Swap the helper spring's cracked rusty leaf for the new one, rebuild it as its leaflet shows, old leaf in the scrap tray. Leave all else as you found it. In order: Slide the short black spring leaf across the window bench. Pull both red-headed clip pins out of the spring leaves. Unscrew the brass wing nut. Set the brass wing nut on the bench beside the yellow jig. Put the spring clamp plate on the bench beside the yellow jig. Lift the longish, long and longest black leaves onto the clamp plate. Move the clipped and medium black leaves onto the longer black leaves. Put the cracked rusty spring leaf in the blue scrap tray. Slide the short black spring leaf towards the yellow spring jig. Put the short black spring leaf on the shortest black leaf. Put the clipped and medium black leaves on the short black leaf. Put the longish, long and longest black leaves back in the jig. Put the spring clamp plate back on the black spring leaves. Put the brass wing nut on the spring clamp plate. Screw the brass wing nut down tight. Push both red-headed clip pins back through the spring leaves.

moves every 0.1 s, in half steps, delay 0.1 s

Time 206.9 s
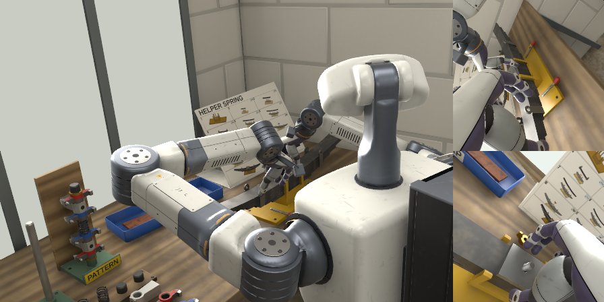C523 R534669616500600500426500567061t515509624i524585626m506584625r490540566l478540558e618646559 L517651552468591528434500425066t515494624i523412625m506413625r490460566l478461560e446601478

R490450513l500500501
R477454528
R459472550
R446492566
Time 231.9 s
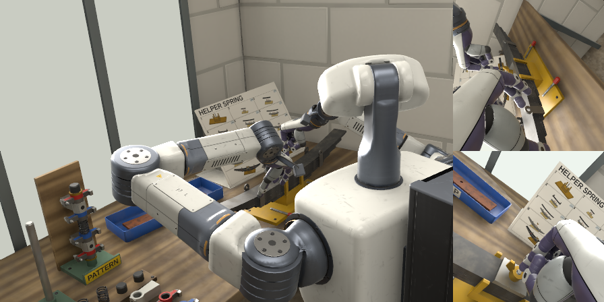C523 R536654611481598509427480566000t521544580i517548625m506544574r490540566l477538560e627649556 L517651552468591528434500425066t515503625i520402626m505440610r490460566l478461560e446601478

hold
hold
Lm500501494
Lm500500495
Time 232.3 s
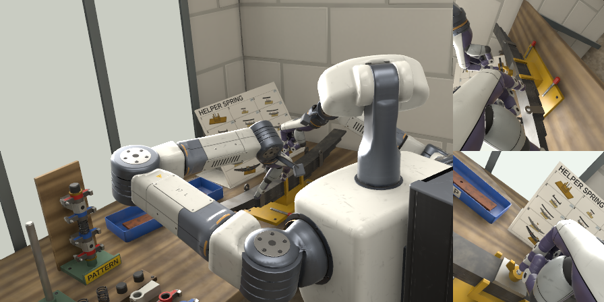C523 R536654611481598509427480566000t521544580i517548625m506544574r490540566l477538560e627649556 L517651552468591528434500425071t515512623i515395624m506457579r490460566l478461560e446601478

Rt500500504i500505502
Rt499496522i498521504
Rt496476540i497540503l501501500
Rt494452537i498548498
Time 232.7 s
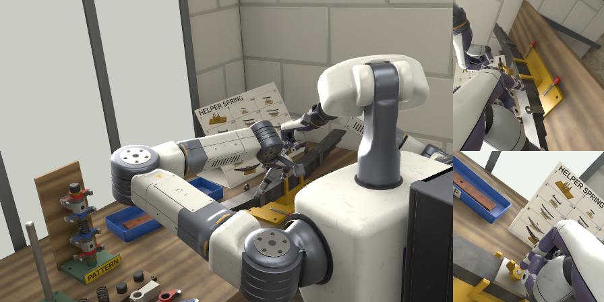C523 R536654611481598509427480566000t521543595i516560628m506544574r490540566l477538560e627649556 L517651552468591528434500425071t515512623i515395624m506457574r490460566l478461560e446601478

Rt496450519i500538495
Rt498469503l501500500
Rt499486498
hold
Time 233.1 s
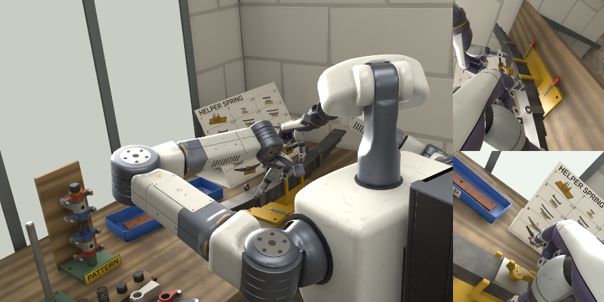C523 R536654611481598509427480566064t515493624i515602625m506544574r490540566l478539560e627649556 L517651552468591528434500425071t515512623i515395624m506457574r490460566l478461560e446601478

Rt500497499
hold
hold
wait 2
R502500499t500502501i500499501 Lt500498501i500501501
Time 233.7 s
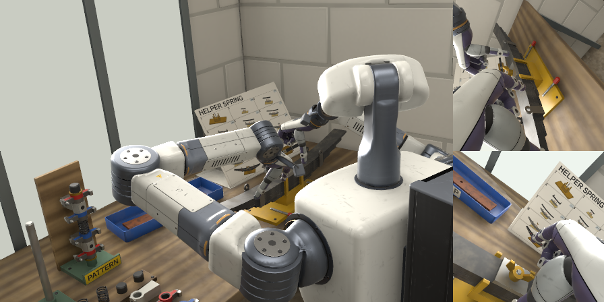C523 R536654611481598509427480566071t515488623i515604624m506544574r490540566l479539560e627649556 L517651552468591528434500425071t515512623i515395624m506457574r490460566l478461560e446601478

R509500501498506501500t500517502i500488501 L504502505t500483502i500511502
R520502503497516503500 L510506509i500512501
R537506503496528506500i500487500 L520512518i500514500
R553508503494538507500t500509499i500488500 L525516525t500492499i500511500
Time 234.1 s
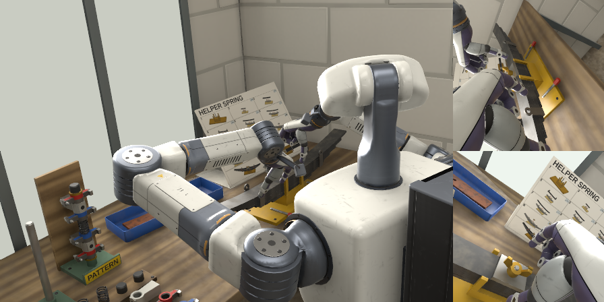C523 R539654611481598509433480571050t515503625i515592625m506544574r490540566l479539560e629649555 L519652554468591528434500425050t515497625i515407625m506457574r490460566l478461560e447602479

R562508504492544507500t500510499i500488500 L528518528t500490499i500513500
R564508505492546507500t500512500i500488500 L529518530t500489499i500513500
R564508505492548507500t500512500i500488500 L531518529t500488500i500512500
R564508505492548507500t500510500i500489500 L529518531t500490500i500512500
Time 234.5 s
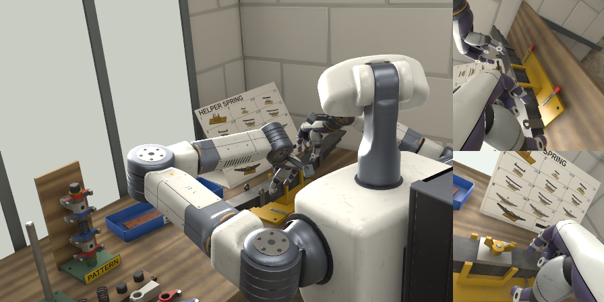C523 R553656612478597511464482591027t515517624i515575626m506544574r490540566l479539560e640649550 L525656560468591528434500425027t515484624i515425625m506457574r490460566l478461560e454605486

R566508504492548507500t500509500i500495500 L529520531500502500500t500491500i500505500
R564510505492548507500t500498500 L529520530t500497500i500505500
R559516507492548507500t500504499i500492498m500500499r500500499l500500499 L531518529t501493499i501511498m500499499r500500499l500500499e535506525
R549522509492548507500t500503500i499498500m501500500r499500500 L531518529t500498500i500502500m500499500r500500501l501500500
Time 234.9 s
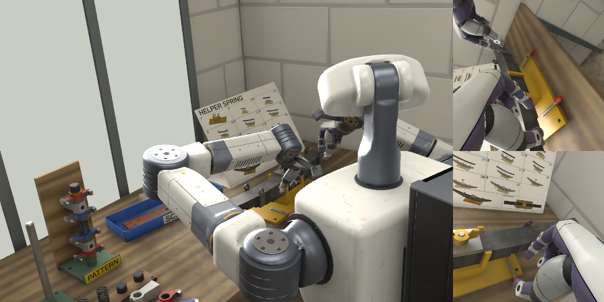C523 R566658613477596514499486599018t515522624i516568625m506543574r490540566l479539560e646649547 L532660567469591528433500426015t515475624i516434625m506457574r490460566l478461559e461607491

R536534514490548508500t500507499i500494499m500500499 L529518531t501489498i501510497m500500499r500500499l501500499
R521546520491548510500t500502501i500502501m500500501r500500501e482520503 L529520531t502477493i503520492m500500497r500500497l500500498
R509556522492548507500e469524508 L529520531t500502501i499496501m500500501r500500501l500500501
R505558524492550507500t500499500e461528509 L529520530r500500502l500500501e533530517
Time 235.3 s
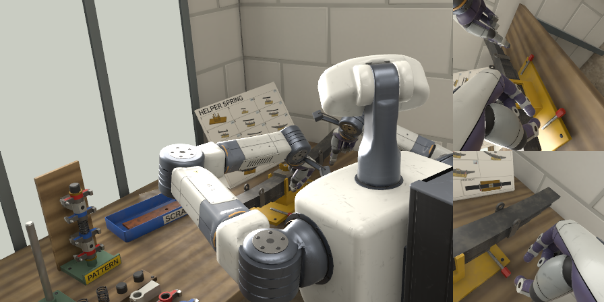C523 R572667617475596516534493594013t515527625i515567625m506543574r490540566l479539559e643653547 L538664573468591528433500426000t516461621i517447621m506456572r490460564l479461558e468610496

R503556525492548507500 L520522524t499513503m500500502r500500502e524548517
R504552522494542507500 L512528521e512556508
R502540516495532504500 L501536514e507554506
R502526510497522503500e482512503 L495540510e501546502
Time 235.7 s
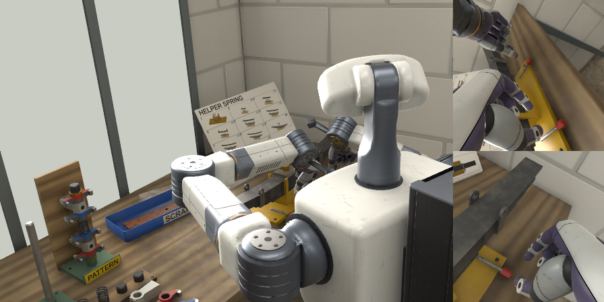C523 R573678622476595519561500580014t515527624i515567626m506543575r490540566l479539559e635659548 L541671578469591528433500426013t515474624i515433625m506456574r490460566l479461559e472621499

R501510504e490502502 L491540510
R500504500500504500500 L492538507e496540495
L493530505e499540496
L495520504e499530496
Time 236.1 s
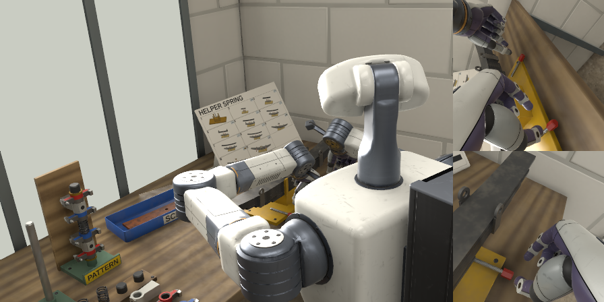C523 R573679622476595520565500576014t515527624i515567626m506543575r490540566l479539559e633659548 L539678579469591528433500426014t515474624i515433625m506456574r490460566l479461559e472629498

L497510503
hold
hold
hold
hold
